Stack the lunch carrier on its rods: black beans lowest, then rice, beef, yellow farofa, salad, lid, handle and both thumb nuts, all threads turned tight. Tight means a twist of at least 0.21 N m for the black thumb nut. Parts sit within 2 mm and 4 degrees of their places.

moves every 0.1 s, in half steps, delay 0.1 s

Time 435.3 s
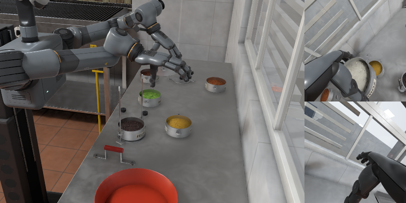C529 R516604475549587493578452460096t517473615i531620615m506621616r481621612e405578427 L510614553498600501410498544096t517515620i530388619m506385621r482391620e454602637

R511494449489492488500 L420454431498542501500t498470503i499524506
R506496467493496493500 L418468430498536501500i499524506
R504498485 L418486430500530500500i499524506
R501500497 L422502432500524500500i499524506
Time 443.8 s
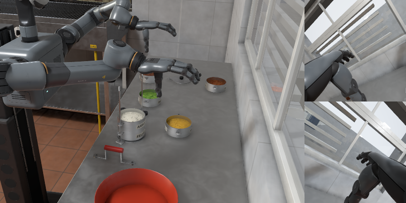C529 R520603462558581490575442470096t517473615i531620615m506621616r481621612e398582423 L511600581556583492417556497096t517526616i531380614m506378616r481379612e423596662

L510498518
L502498503500498500500
hold
hold
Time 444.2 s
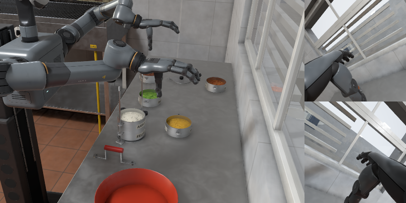C529 R520603462558581490575442470096t517473615i531620615m506621616r481621612e398582423 L514600585556582494418556490096t517526616i531380614m506378616r481379612e422596662

hold
B500500496
B500500489
B500500480
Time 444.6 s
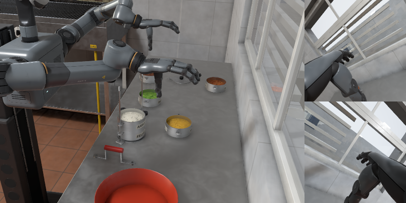C529 R519603462558581489575442469096t517473615i531620615m506621616r481621612e398582423 L514600585556582494418556490096t517526616i531380614m506378616r481379612e423596662

B500500471
R499500496 B500500464
B499500457
R498500497 L501500497 B499500451
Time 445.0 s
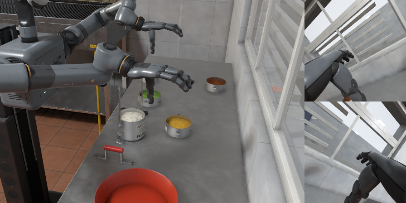C529 R511603447557581484572442462096t517473615i531620615m506621616r481621612e388582421 L517600570556582489417556498096t517526616i531380614m506378616r481379612e432596657

B500500445
B500500440
R499500498 B499500435
L499500498 B499500430
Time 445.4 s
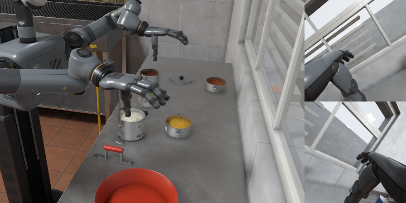C529 R492603424553581474565442451096t517473615i531620615m506621616r481621612e367582419 L519600544553582479418556512096t517526616i531380614m506378616r481379612e449596644

B500500426
B500500423
R499500498 L499500498 B499500421
B499500418
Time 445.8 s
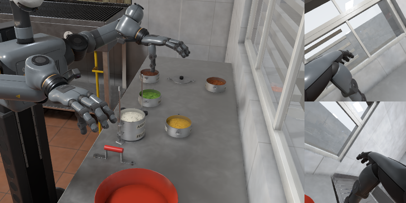C529 R460603398546581463552442437096t517473615i531620615m506621616r481621612e338582422 L514600509547582468423556531096t517526616i531380614m506378616r481379612e469596623

B499500416
B499500417
B499500418
B500500420
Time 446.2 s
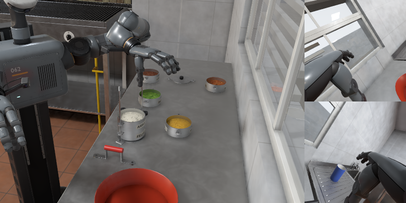C529 R420603379535581453534442426096t517473615i531620615m506621616r481621612e308582432 L500600472537582457433556549096t517527616i531380614m506378616r481379612e485596594

B500500422
B499500425
B499500429
B500500434
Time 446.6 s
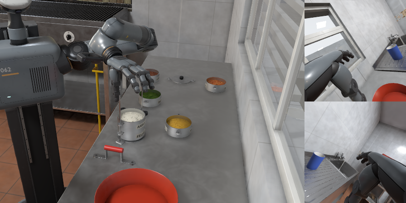C529 R379603370523581446516442420096t517473615i531620615m506621616r481621612e282582449 L479600443526582450446556564096t517527616i531380614m506378616r481379612e493596564

B500500438
R503500501 B499500444
B499500450
L502498503 B500500458
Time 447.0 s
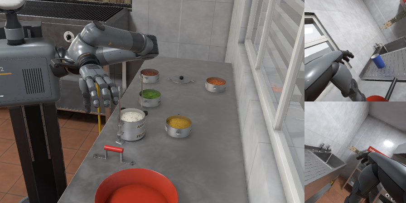C529 R347603371513581442501442419096t517473615i531620615m506621616r481621612e265582467 L458600423516582446459556572096t517527616i531380614m506378616r481379612e494596539

R501498502 B500500464
R503500501 B500500472
R504500499 B500500479
B500500487
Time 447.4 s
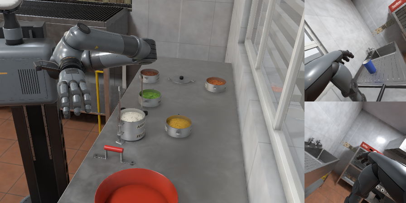C529 R329603374507581441493442419096t517473615i531620615m506621616r481621612e257582479 L445599415511582444467556576096t517527616i531380614m506378616r481379612e492596525

L504500502
B494500499
L501500502 B484500498
R501496504 B473500496
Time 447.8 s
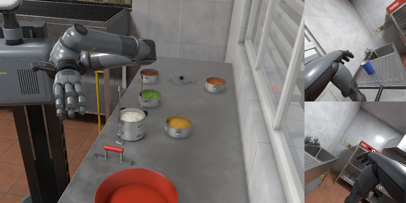C529 R326603375506581442491442419096t517473615i531620615m506621616r481621612e255582482 L443600414510583444468555577096t517527616i531380614m506378616r481379612e492595523

B463500493
B453501491
R498496508 B445501489
B440501490
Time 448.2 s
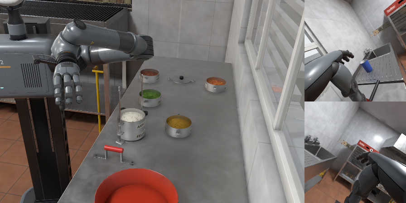C529 R320603394504581441489442419096t517473615i531620615m506621616r481621612e252582500 L437600431508582444470556578096t517527616i531380614m506378616r481379612e489596536

B437501491
B436501490
B438501491
B441500491
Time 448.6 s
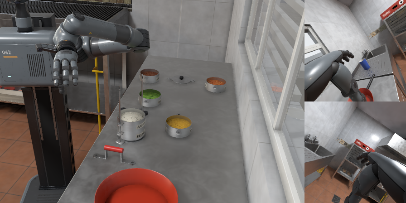C529 R312603424502581441487442420096t517473615i531620615m506621616r481621612e247582531 L430599457506582444472556578096t517527616i531380614m506378616r481379612e485596559

B447500492
B455500492
B464500493
B474500495
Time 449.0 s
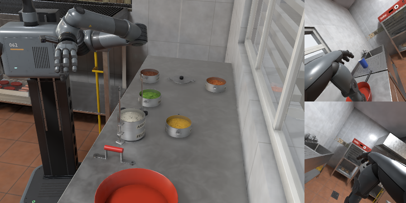C529 R306602448501581441485441420096t517473615i531620615m506621616r481621612e244582557 L425599478505582443474556579096t517527616i531380614m506378616r481379612e483595580

B486500497
B496500501
B501500508
B503500519
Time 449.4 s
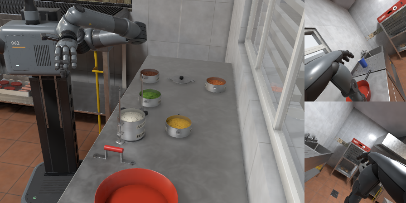C529 R305602454501581441484442420096t517473615i531620615m506621616r481621612e243582566 L424599483505582443475556579096t517527616i531380614m506378616r481379612e482595586

B503500530
R505496504 L505498504 B504500540
B504500547
L504500502 B505500555
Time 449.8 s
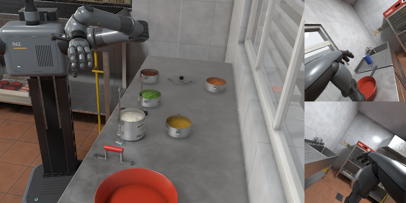C529 R322602447507581441492442419096t517473615i531620615m506621616r481621612e248582555 L438599488510582444467556576096t517527616i531380614m506378616r481379612e485595595

R503502498 B506500562
B507501568
B507501572
L502500503 B508501575
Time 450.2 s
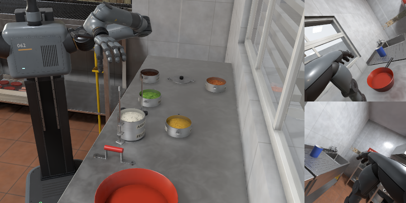C529 R357603441518581444508442419096t517473615i531620615m506621616r481621612e263582533 L463600503521582447453556568096t517527616i531380614m506378616r481379612e487595617

B508501578
B508501581
B508501580
B508501578
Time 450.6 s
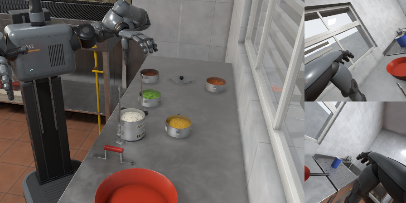C529 R400603443531581450527442423096t517473615i531620615m506621616r481621612e287582510 L488600529533582454438556555096t517527616i531380614m506378616r481379612e485595645

B507501574
B507501570
B506501564
B506501559
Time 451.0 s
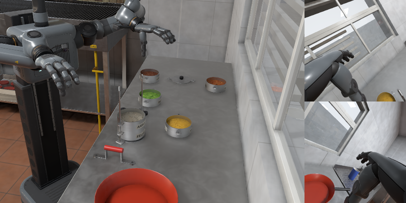C529 R440603454541581458544442431096t517473615i531620615m506621616r481621612e315582494 L506600558542582462427556540096t517527615i531380614m506378616r481379612e476595671

B505501552
L499500498 B504501543
R497500499 B503500534
R496500498 B503500525
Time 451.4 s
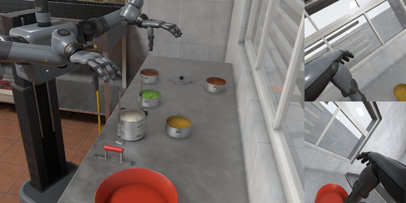C529 R465603466547581464554442439096t517473615i531620615m506621616r481621612e336582486 L514600579547582469422556528096t517527615i531380614m506378616r481379612e467595687

L498498497 B502500516
R497500495
hold
hold
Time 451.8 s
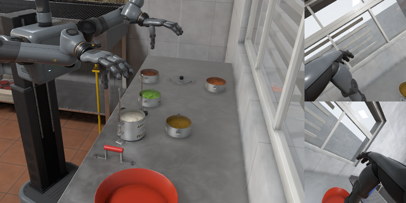C529 R471603469548581466556442441096t517473615i531620615m506621616r481621612e343582484 L516600584549582471421556525096t517527615i531380614m506378616r481379612e464595692

L497498499
hold
R501500502
hold
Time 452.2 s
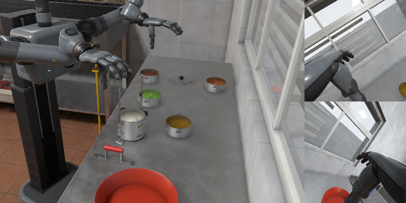C529 R470603469548581466556442441096t517473615i531620615m506621616r481621612e343582484 L516599584549582471421556525096t517527615i531380614m506378616r481379612e464595691

hold
hold
Le505510497
Le513530494
L499500498e519546492
